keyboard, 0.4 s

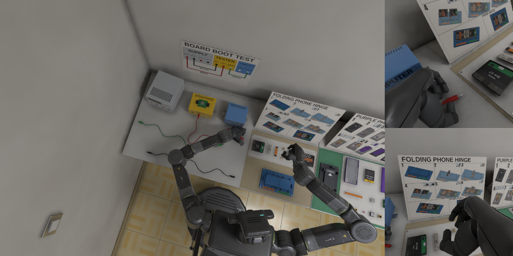R 521 1197 197, -34 87 36, 72 0 69, 9, tips 18 30 106, 18 64 108, 6 43 74, -10 40 66, -21 39 60. L 330 1407 312, 35 91 -24, -58 0 -82, 11, tips 18 -29 106, 17 -66 108, 6 -44 74, -10 -40 66, -21 -39 59. Base. Camera 1416, 0 97 26, 100 0 0

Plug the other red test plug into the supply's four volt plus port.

L> a1 f8
